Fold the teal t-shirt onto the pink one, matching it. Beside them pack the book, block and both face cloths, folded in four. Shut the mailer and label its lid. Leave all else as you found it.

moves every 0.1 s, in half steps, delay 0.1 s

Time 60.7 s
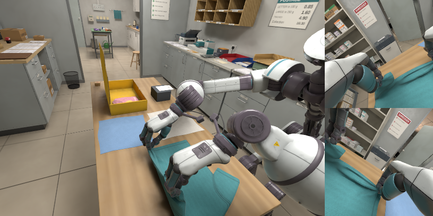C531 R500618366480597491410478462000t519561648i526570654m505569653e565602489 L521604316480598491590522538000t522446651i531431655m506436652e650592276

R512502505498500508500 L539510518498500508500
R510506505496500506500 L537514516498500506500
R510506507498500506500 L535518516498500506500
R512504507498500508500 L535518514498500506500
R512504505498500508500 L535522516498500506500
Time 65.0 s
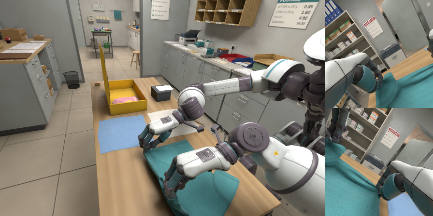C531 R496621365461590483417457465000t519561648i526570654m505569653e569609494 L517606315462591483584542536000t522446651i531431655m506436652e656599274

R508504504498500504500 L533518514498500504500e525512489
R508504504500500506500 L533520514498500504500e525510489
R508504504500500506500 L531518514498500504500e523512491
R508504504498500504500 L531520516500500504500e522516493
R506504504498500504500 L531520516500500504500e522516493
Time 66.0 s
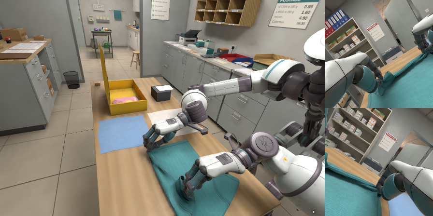C531 R500623368454587480420450466000t519561648i526570654m505569653e571613498 L534617322454586481579550534000t522446651i531431655m506436652e668608270

R508504502 L523532511e514510497
R506502502 L514520507
hold
L500500500
hold
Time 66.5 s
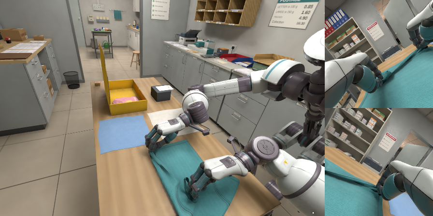C531 R502624368454587480420450466000t519561648i526570654m505569653e572614499 L539623325454586481579550534000t522446651i531431655m506436652e672610269

hold
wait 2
R502500500500500496500 L502498500500500496500
R504498500502500492500t506514494i503480492m501492497e494484498 L504498502502500492500t503478490i498521491m500505498
R504498502505500490500t504498501i503491496m501499499 L504498502505500490500t500495498i498508496m500497500
R504498502505500490500t502486505i503500500m500503501 L504498502505500490500t499506502i499500499m500495502
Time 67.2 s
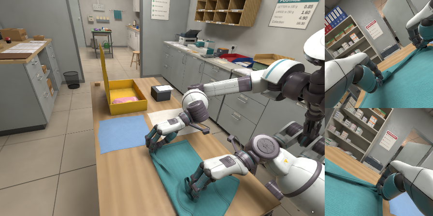C531 R502624368457588481419453465000t519560648i528569654m506569653e571612499 L539623325457588482581547535000t522446651i531431655m506436652e671609269

R504500502505500490500t502480505i501506500m500507501 L504500502505500490500t499512502i499496499m500491502
R504498500505500490500t502484505i501503501m500504502 L504500502505500490500t500511503i499498500m500494502
R504498500505500490500t501491502i500505501m500504501 L504498502505500488500t500509502i500495501m500494501
R504498502505500490500t500498500i500502500m500501500 L504498502505500490500t500503500i500498500m500498500
R504498502505500490500t500496500i500505500m500504500 L504498502505500490500t500504500i500495500m500496500
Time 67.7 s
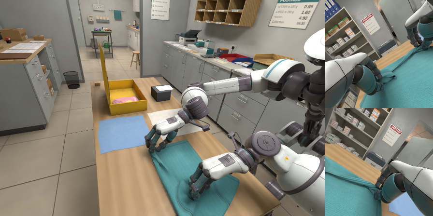C531 R504624369465593485415462464013t521541654i530574655m506575655e570609498 L541623326466593485585537536013t521459654i530426655m506426655e669607269

R504498502505500490500t500500499i500501500m500500499 L506498502505500490500t500499500i500499500m500500499
R502498502505500490500t500497500i500503500m500503500 L504496502505500490500t500502500i500497500m500497500
R502498502503500490500t500499500i500501500m500501500 L504498502505500490500t500501500i500499500m500499500
R504498500503500490500t500495500i500504500m500505500 L504500502503500490500t500505500i500495500m500495500
R504500502505500490500t500498500i500501500m500501500 L504500500503500490500t500501500i500499500m500499500
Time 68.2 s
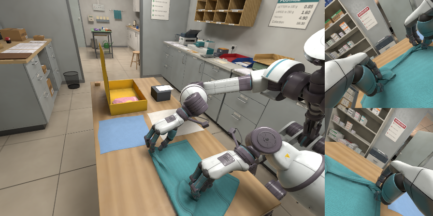C531 R505623370474596488412471462019t521538653i530578654m506578654e568607496 L543623326474596489588528538018t521461654i530423655m506423654e667605269

R504500502505500490500t500496500i500504500m500504500 L504498500505500490500t500503500i500497500m500496500
R502498502505500490500t500494500i500506500m500506500 L504498500505500490500t500506500i500494500m500494500
R502498500t500493500i500507500m500507500 L502498502t500508500i500492500m500492500
Rt500495500m500505500
hold
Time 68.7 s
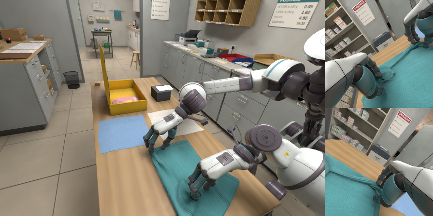C531 R506623370481598491410479462035t521530653i530586655m506586654e567605494 L544622327481598492590521538035t521469654i530414655m506414654e665604270

hold
R486498495505500488500 L496500498505500488500e488484499
R473496490509500478500e482470461 L492500496509500478500
R471494490511500475500 L490500495511500475500
R478496493511500475500 L492502498511500475500
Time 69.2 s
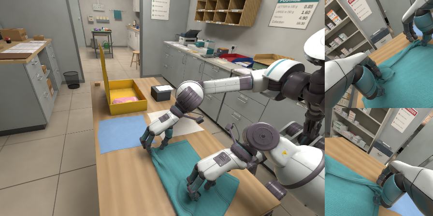C531 R504623369489599495409487461038t521529653i530587655m506587654e565603490 L543622326489599495591513539038t521471654i530413655m506413654e662601270

R486500495509500478500 L496500498509500478500
R490504495507500482500 L498498500509500482500
R492506498507500484500 L500502500509500482500
R496506498507500484500 L502502500507500484500
R502504502 L506502504503500490500
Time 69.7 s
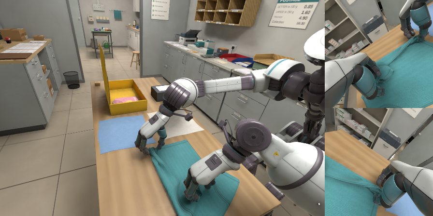C531 R500624368508600503409509461038t521529653i530587655m506587654e563598480 L543623326509600504592491539038t521471653i530413655m506413654e656599274

R510500505 L514500507
R522498509500500500500 L522498509500500500500
R527498512 L525498509
R527500512 L525500511
R527502512e501500520 L525502511
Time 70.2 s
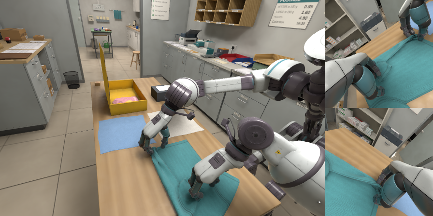C531 R505624370512599505409513461038t521529653i530587655m506587654e563598481 L548623329512599505591486539038t521471654i530413655m506413654e656599273

R525502511 L524502509
R523500511 L524500509e510496493
R522500509 L524498509
R522500509 L522500509
R520500507 L520502509
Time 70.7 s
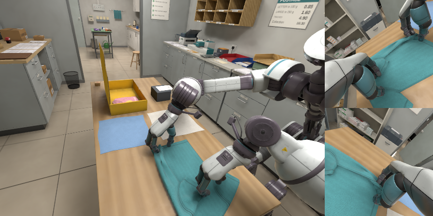C531 R511624373512599505409513461038t521529653i530587655m506587654e564599486 L554623331512599505591487539038t521471653i530413655m506413654e660599271

R518500507 L518500509
R520498509500500502500 L518498507498500502500
R520494509498500506500 L516494507498500506500
R520488507496500508500 L516488507498500508500
R520482507498500508500 L514484505496500508500
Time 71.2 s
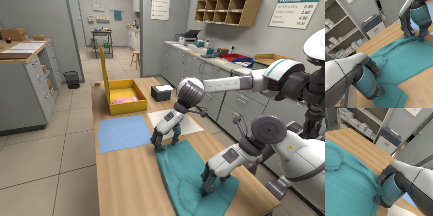C531 R517623375509600504409510461038t521529653i530587655m506587654e565600490 L559622333509599504591490539038t521471654i530413655m506413654e662600270

R518478507498500508500 L512482505496500508500
R518474507496500508500 L512478503498500508500
R518472505496500508500 L512474503498500508500
R516472505498500508500 L510474503496500508500
R508482502 L504484502
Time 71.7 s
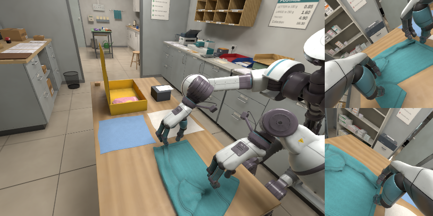C531 R521616377501600500408501461038t521529653i530587655m506587654e566600494 L562616334502600501592498539038t521471653i530413655m506413654e665599268

L500494500
L498500500500500500500
R500502500500500500500
hold
hold
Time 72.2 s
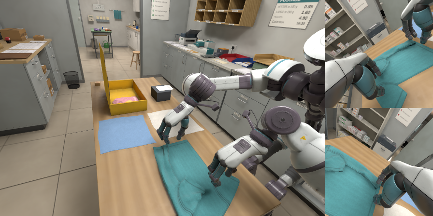C531 R522615377500600500408500461038t521529653i530587655m506587654e565599495 L562615334500600500592500539038t521471653i530413655m506413654e665598268

hold
R488506491e496494494
R477514483 Le502494496
R479518483
R487518487
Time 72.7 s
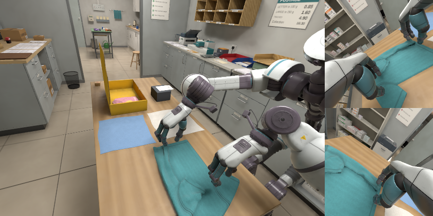C531 R519617375500600500408500461038t521529653i530587655m506587654e565598494 L562615334500600500592500539038t521471654i530413655m506413654e665598268

R492518492
R496520496
R500522498
R500522500
hold
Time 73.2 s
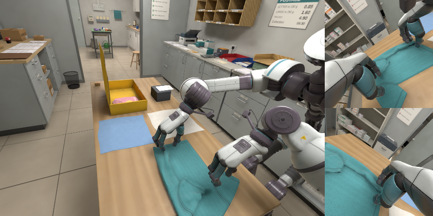C531 R518622373500600500408500461038t521529653i530587655m506587654e565601492 L562615334500600500592500539038t521471653i530413655m506413654e665597268

R500504500
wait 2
Rt500502500
Rt501506500i500498500m500499500
Rt500503500i500499500
Rt500503500i500496500m500495500
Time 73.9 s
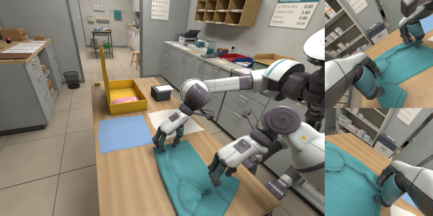C531 R518623373500600500408500461035t521531653i530587655m506587654e566602492 L562615334500600500592500539038t521471653i530413655m506413654e665597268

Ri500499500m500499500
Rt500507498i500496499m500498499
Rt500501500i500498500m500498500
Rt500502500i500498500m500498500
Rt501506499i500496499m500497500
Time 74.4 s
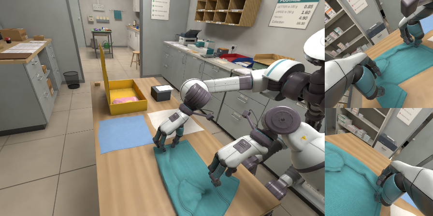C531 R518623373500600500408500461026t521536653i530582654m506583654e566602492 L562615334500600500592500539038t521471653i530413655m506413654e665597268

Rt500499500i500501500m500500501
Rt500501500i500498500m500499500
Rt499497501i500502501m500499500
Rt500497501m500499500
Rt500503499i500498499m500497499
Rt500501500i500499500m500499500
Rt500503500i500496500m500496500
hold
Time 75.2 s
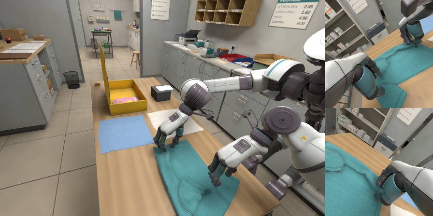C531 R518623373500600500408500461021t522538653i530580654m506580654e566602492 L562615334500600500592500539038t521471653i530413655m506413654e665597268

Rt500499500i500501500m500499500
Rt500505499i500498499m500499499
Rt499500500i500499500m500499500
Rt500501500i500499500
Rt500505499i500497500m500498500
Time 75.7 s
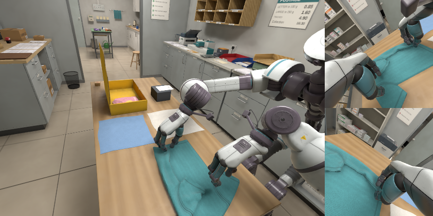C531 R518623373500600500408500461016t521541653i530577654m506577654e566602492 L562615334500600500592500539038t521471653i530413655m506413654e665597268

Rt500501500i500499500m500498500
Rt500502501i500497501m500496501
Rt500501501i500497500m500496500
Rt500503500i500496500m500495500
Rt500504500i500495500m500494500
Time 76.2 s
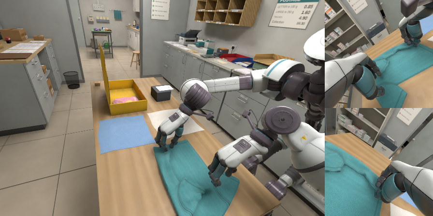C531 R518623373500600500408500461008t522544653i530573654m506572655e566602492 L562615334500600500592500539038t521471653i530413655m506413654e665597268

Rt500504500m500495500
Rt500504500i500495500m500494500
Rt500504500i500495500m500494500
Rt500504500i500494500m500495500
Rt500504500i500494499
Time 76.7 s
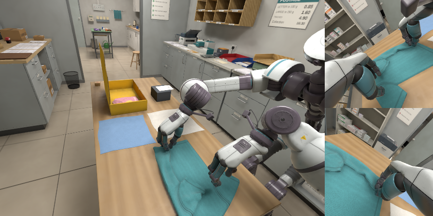C531 R518623373500600500408500461000t522549653i530567655m506564655e566602492 L562615334500600500592500539038t521471653i530413655m506413654e665597268

Rt500505500i500494499
Rt500504499i500497499m500498499
Rt501509496i499493497m500497498
Rt501515495i499489496m500495498
Rt502518494i499490496m501495498
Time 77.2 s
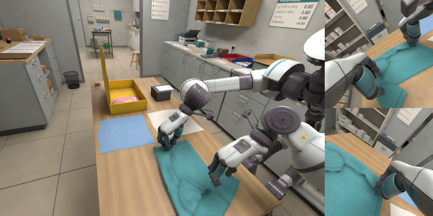C531 R518623373500600500408500461000t521549654i530561654m506560654e566602492 L562615334500600500592500539038t521471653i530413655m506413654e665597268

hold
hold
hold
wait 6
R490492497
R480486493
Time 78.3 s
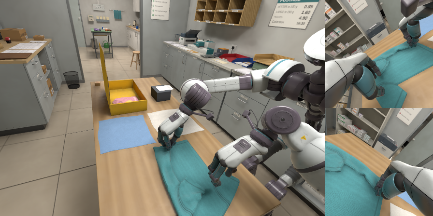C531 R518623373500600500408500461000t520549654i529561654m507558654e566602492 L562615334500600500592500539038t521471653i530413655m506413654e665597268

R476482491
R476484491
R476484491
R476486491
R475486491t501502499i501503500m499506500
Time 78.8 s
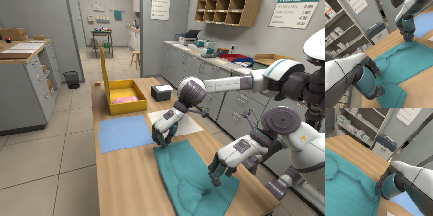C531 R511619371500600500408500461000t520549654i529561654m507558654e564600488 L562615334500600500592500539038t521471654i530413655m506413654e665597268

R472486492
R473486490m499505501e495484488
R473488488t501506499i500501500m500501501
R471492488i500502500
R471494488t501504499i500503500
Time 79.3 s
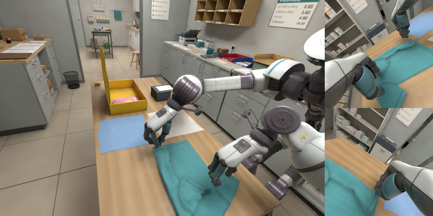C531 R504616368500600500408500461000t520548654i530561654m506564655e563596484 L562615334500600500592500539038t521471654i530413655m506413654e665597268

R469496490t501503499i500503500m500501500
R469500488i500503500
R469502488
R471504488
R480502493
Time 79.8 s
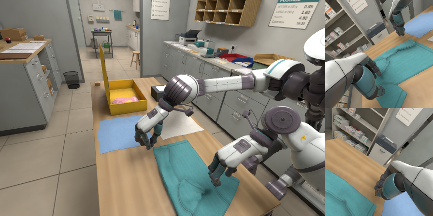C531 R495615365500600500408500461000t520548654i530562654m506565655e562595478 L562615334500600500592500539038t521471653i530413655m506413654e665597268

Ri501503500
Ri501503500
Rt501503499i501504500
Ri500504500
Ri500503500m500499500
Ri500503500
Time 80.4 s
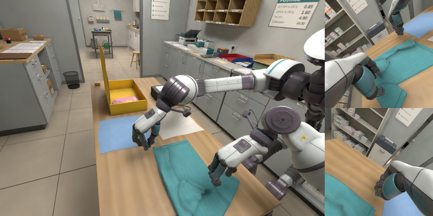C531 R493616364500600500408500461000t520548654i530562655m506565655e562595476 L562615334500600500592500539038t521471653i530413655m506413654e665597268

Ri500503500
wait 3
Ri501503500
Ri501503500
Ri501503500
Ri500504500
Ri500504500
Ri500504500
Ri500503500
Ri500503500
R502500500i501504500
R518500505500500498500t501501499i501508502m500502500
R533502512502500494500t501502499m500501500e501498518
R541502516502500492500t501498500i500506500m500504500
R541502516502500492500t501500500m500501500
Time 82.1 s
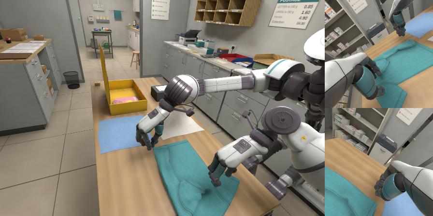C531 R498616366502600501408502461000t520549653i531565656m506565655e562595478 L562615334500600500592500539038t521471654i530413655m506413654e665597268

R539504516504500492500t500497500i500505499m500504500
R537504514504500492500t500499500i500502500m500502500
R535504512504500492500t500496500i500504500m500505500
R533504514504500492500t501499500i500501500m500502500
R531504514502500492500t501496500i499504500m500504500
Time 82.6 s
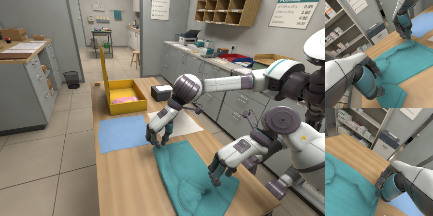C531 R509617370508600504408509461005t521545653i530571655m506570654e562596483 L562615334500600500592500539038t521471653i530413655m506413654e665597268

R531506514502500492500t501494500i499506500m500506500
R531510514t500491500i500509500m500509500e503502518
R531512514m500507500e503502520
R527516512
R522518509i500501500
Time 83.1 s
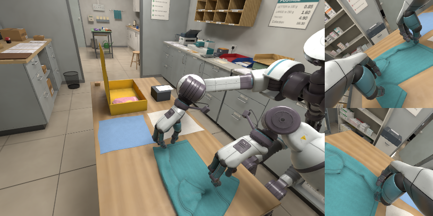C531 R518619374512599505409513461023t521536653i530580655m506580654e563597487 L562615334500600500592500539038t521471654i530413655m506413654e665597268

R512518505
R504516500
R500514500
R500512500
R498508500
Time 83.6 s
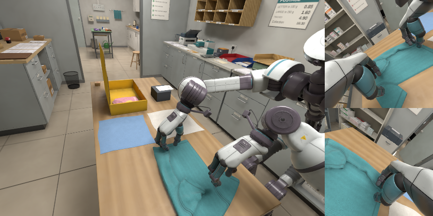C531 R520623375512599505409513461024t521536653i530580655m506580654e564600489 L562615334500600500592500539038t521471653i530413655m506413654e665597268

R494504498
R490500495
R488500493
R484500493
R482500495
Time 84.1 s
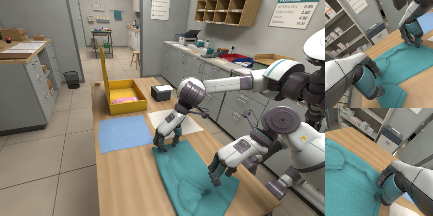C531 R518624374513599505409514461024t521536653i530580655m506580654e564600488 L562615334500600500592500539038t521471654i530413655m506413654e665597268

R482500495
R484500493500500500500
R484500493
R486502493
R486502493
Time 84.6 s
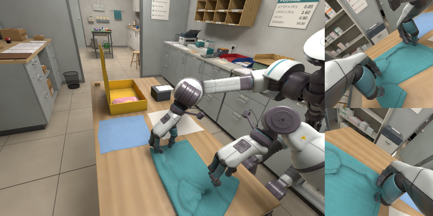C531 R513624372513599505409514461024t521536653i530580655m506580654e564600485 L562615334500600500592500539038t521471653i530413655m506413654e665597268

R486502495
R486500495
R486500495
R490500495
hold
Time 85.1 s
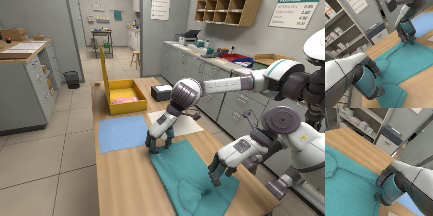C531 R510625371513599505409514461024t521536653i530580655m506580654e563599483 L562615334500600500592500539038t521471653i530413655m506413654e665597268

hold
hold
R502482502e496484502 L504500502t500499500i500502500m500502500
R502464502 L508500502t500497500
R502460502 L512500505i500501500m501500500
R506472502 L514500505t501492499i500503500m500501500
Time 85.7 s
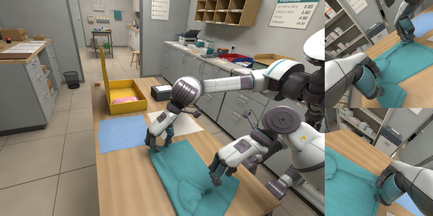C531 R510621371513599505409514461024t521536653i530580655m506580654e563597483 L563615335500600500592500539035t521470654i530414655m506414654e665597268

R516484507498500504500 L516502507t500499500i500501500
R527494514498500508500t500499500i500501500m500501500 L520502509500500502500t500498500i500501500
R547498525495500510500 L525504511t500494498i500504499m500503499
R564496530495500510500 L529504512498500502500t500501500i500502500m500501500
R572500532495500510500e515510557 L531504514m500502500
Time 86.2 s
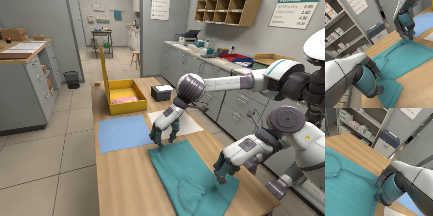C531 R514617373508600504408509461025t521535653i530581655m506581654e564597488 L567615336499600500592501539030t522465653i530416655m506415654e668599267

R574500532495500510500t500499500 L529506514500500502500t500504501m500500501
R568502530497500510500 L527510512500500502500t500499500i500501500
R559504525498500508500 L525512511t500500501i500501500m500501500
R543510520 L520512507t500501500
R533518516500500500500 L514516507t500501500
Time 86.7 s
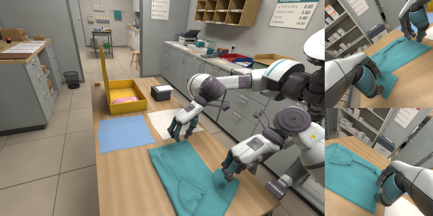C531 R534616382497600498408496461027t521534653i530581655m506581654e568601502 L576617340497600499592504539027t522465653i530419654m506417655e671601266

R525526511 L512522505i500499500e510502497
R520530509 L510522505
R510520505 L506512502
R504508502
hold
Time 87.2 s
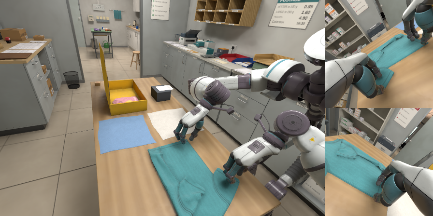C531 R540622385496600498408496461027t521534653i530581655m506581654e570604506 L579622341497600499592503539028t521466653i530418655m506418654e674602265

R500500500
L500500500
hold
R502504500 L500504500
R504512502 L502510500498500502500
R506516502500500502500e503502510 L502514502
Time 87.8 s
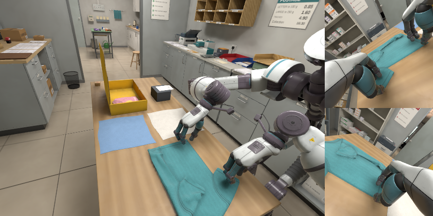C531 R540622385497600498408496461027t521534653i530581655m506581654e571604506 L579622341497600499592503539028t521466653i530418655m506418654e674602265

R506514502 L502514502500500502500
R502510502498500502500 L502512500500500502500
R500512500 L502510498
R500510500 L500508500
R500508500 L500508500
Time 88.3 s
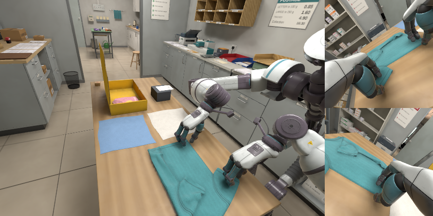C531 R541626385495600498408495461027t521534653i530581655m506581654e572605508 L580625341495600498592505539028t521466653i530418655m506418654e675604265

R500506500 L500506500
R500508500 L500506500
hold
hold
Rt501499501
hold
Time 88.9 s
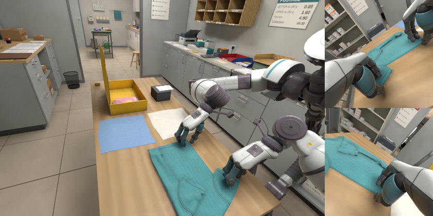C531 R542626385495600497408495461026t521535653i530581655m506581654e572606509 L580626342496600498592505539027t521465653i530418655m506418654e675604265

Rt501498501
R498510498t500501500i500499500
R496510498t501505499i500496499m500498500 L496506498t501492498i500505499m500503499
R494508498t501511497i500493498m500496499 L494506498t501483496i500511497m500506498
R492508498t502519495i499489497m500494498 L492506496t502477493i500514496m500507498
R492506496 L492502496i500511497m500506498
R494502498t502514495i500490497m500495498 L494498498t501491497i500507498m500505499
R496500498t501509497m500496499 L494498500t501492498
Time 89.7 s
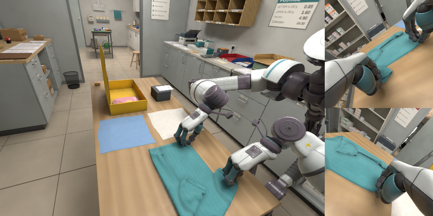C531 R540627385496600498408495461005t522549650i529572652m506576653e572606508 L579627341496600498592505539001t523448649i530429652m506424652e675605265

R496500498t501509497i500493498m500496499 L494500498i499507498m500503500
R494500498i499492498 L494500498t501491497i499509498m500503500
R494500498t501509497i499491497m500497500 L496500498t501490497i500510497m500503500
R494500498t501508498i500492498m500497500 L496500498i500511497m500503500
R494500498 L494500498t502489496
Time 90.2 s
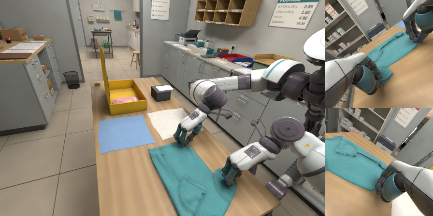C531 R539627384495600498408495461000t522556648i529568652m506570651e572606507 L577627340496600498592505539000t522447649i530429653m506430652e675605265

Rt502509497i500491497m501497500 Lt502488496i499512496m500502500
R498500500t502510496i499490496 L498500500m500502500
Ri499489496m500497499 Lt502487495i500512495m500503499
Rt502511496m500497499 Lt502487495i500513495
hold
Ri500489496m500497499
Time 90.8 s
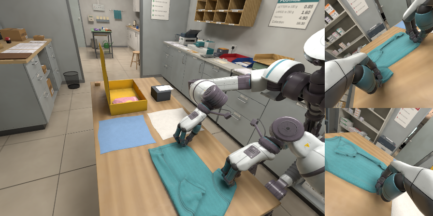C531 R538627384495600497408495461000t521556649i529568653m506568652e571606507 L576627340495600498592505539000t522446650i530429653m506433652e675605265

Rm500496499 Lt502487495
Rt502512496i500488496
hold
Ri499488495m500496498
Rt502513495i499487495
Rm501496498
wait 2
R498496500502500498500t503514495 L496486498500500498500
R496488500502500496500 L492468498502500496500
R496484498502500494500m500497499 L488460495502500494500e480474501
